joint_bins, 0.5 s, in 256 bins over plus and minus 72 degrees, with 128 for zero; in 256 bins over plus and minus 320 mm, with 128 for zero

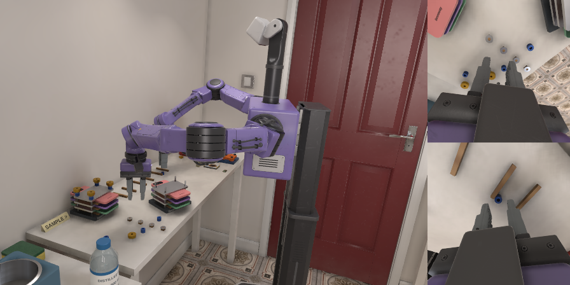R joints 111 36 52 98 -54 -74 43, 515 -173 53, 0 0 -100, 51 -86 0, 29. L joints 109 63 65 110 -56 -95 -1, 473 280 103, 0 -1 -100, -96 -26 1, 29. Torso joints 737. Base. Camera 123 1192 566, 11 -96 -27, -99 -13 6

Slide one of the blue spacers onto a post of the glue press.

128 128 128 128 128 128 128 79 122 128 123 98 126 138 135 79 128 128 128 128
